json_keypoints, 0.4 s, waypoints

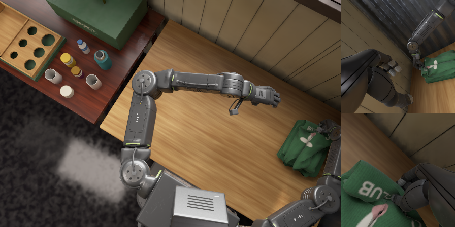R 656 -402 69, -23 0 -97, 97 0 -23, 1, tips 12 36 102, 18 49 105, 4 49 105, -10 45 103, -23 46 92. L 523 -62 352, 15 -34 -93, -37 85 -37, 49, tips 13 -9 105, 18 -70 105, 3 -70 105, -11 -71 102, -24 -73 92. Base. Camera 173 137 1248, 16 9 -98, 51 -86 0
{"right": {"points": [683.1, -402.2, 186.0, 645.8, -402.1, 71.5, 665.9, -402.1, 66.8], "thumb": [11.5, 35.9, 102.1], "index": [18.2, 48.9, 104.7], "middle": [4.0, 49.5, 105.0], "ring": [-10.4, 45.1, 102.8], "little": [-23.0, 45.8, 91.8]}, "left": {"points": [505.1, -21.0, 463.4, 510.2, -32.6, 339.2, 535.9, -91.3, 364.9], "thumb": [12.7, -8.6, 104.6], "index": [17.8, -70.3, 105.3], "middle": [3.3, -70.3, 105.4], "ring": [-10.7, -70.7, 102.1], "little": [-23.6, -72.8, 91.9]}, "base": [0.0, 0.0, 0.000]}

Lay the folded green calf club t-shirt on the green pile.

{"right": {"points": [684.7, -401.9, 186.3, 650.8, -402.1, 70.8, 670.4, -402.1, 66.8], "thumb": [13.1, 36.9, 101.6], "index": [17.2, 46.4, 103.7], "middle": [3.5, 48.5, 104.5], "ring": [-10.4, 49.1, 101.8], "little": [-23.5, 50.8, 91.8]}, "left": {"points": [504.9, -21.3, 463.4, 510.1, -32.6, 339.1, 535.8, -91.7, 365.0], "thumb": [12.8, -8.5, 104.6], "index": [17.8, -70.1, 105.3], "middle": [3.3, -69.9, 105.4], "ring": [-10.7, -70.0, 102.1]}, "base": [-0.1, 0.2, 0.000]}
